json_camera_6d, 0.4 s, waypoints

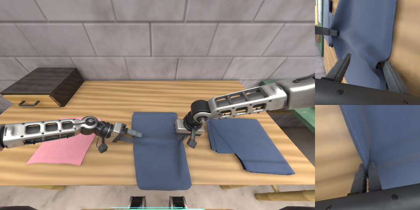R 114 159 509, -16 66 73, -99 -10 -12, 6. L -108 162 516, 82 38 43, -58 55 60, 67. Base. Head 0 48. Camera 1335, 0 -67 -74
{"right": {"position": [0.114, 0.159, 0.509], "rotation": [0.004, 0.742, -0.671, -0.988, -0.103, -0.119], "gripper": 0.006}, "left": {"position": [-0.108, 0.162, 0.516], "rotation": [0.011, 0.743, -0.669, -0.576, 0.552, 0.603], "gripper": 0.067}, "base": [0.000, 0.000, 0.000], "head": [0.001, 0.839]}

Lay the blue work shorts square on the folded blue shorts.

{"right": {"position": [0.114, 0.159, 0.509], "rotation": [0.004, 0.741, -0.671, -0.987, -0.104, -0.120], "gripper": 0.005}, "left": {"position": [-0.092, 0.163, 0.516], "rotation": [0.009, 0.744, -0.669, -0.504, 0.581, 0.639], "gripper": 0.067}, "base": [0.000, 0.000, 0.000], "head": [0.001, 0.839]}
